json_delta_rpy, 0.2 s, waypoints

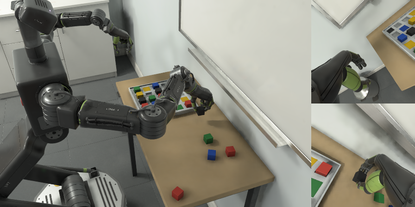R 618 -186 833, 0 0 -100, 98 -18 0, 25, tips 15 26 124, 24 66 125, 6 66 125, -9 40 60, -21 40 54. L 442 339 913, 0 0 -100, -100 9 0, 37, tips 15 -21 124, 23 -73 125, 6 -73 125, -10 -41 66, -21 -39 59. Base. Camera 45 -1077 1669, 30 74 -61, 92 -40 -3

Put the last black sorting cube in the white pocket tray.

{"right": {"position": {"x": -13.4, "y": 43.7, "z": 10.6}, "rotation": {"roll": -0.1, "pitch": 0.1, "yaw": 1.3}, "grip": 0.10, "thumb": {"thumb_x": 1.9, "thumb_y": 20.8, "thumb_z": -6.0}, "index": {"index_x": -1.3, "index_y": -9.5, "index_z": -3.0}, "middle": {"middle_x": 0.1, "middle_y": -10.0, "middle_z": -3.8}, "ring": {"ring_x": 0.0, "ring_y": 0.6, "ring_z": -1.7}, "little": {"little_x": 0.1, "little_y": 0.9, "little_z": -1.6}}, "left": {"position": {"x": 0.0, "y": 0.1, "z": -0.6}, "grip": 0.38, "thumb": {"thumb_x": 0.1, "thumb_y": 0.2, "thumb_z": 0.0}, "index": {"index_x": 0.0, "index_y": 0.4, "index_z": 0.0}, "middle": {"middle_x": 0.0, "middle_y": 0.1, "middle_z": 0.0}, "ring": {"ring_x": 0.0, "ring_y": 0.0, "ring_z": 0.2}, "little": {"little_x": 0.1, "little_y": -0.2, "little_z": 0.0}}, "base": {"forward": -0.3, "left": -0.2, "turn_left": 0.0}}
